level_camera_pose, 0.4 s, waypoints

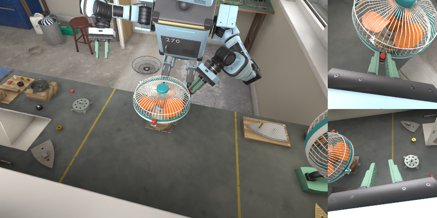R -271 502 749, -1 71 -71, -100 0 1, 31. L 164 603 646, -63 70 -33, -46 0 89, 16. Base. Camera 797, 3 76 65, 100 -4 0
R432625437499571429400500501031 L541651412437570467454500589016 B500500500

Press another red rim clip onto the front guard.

L540655411437571468454500589000
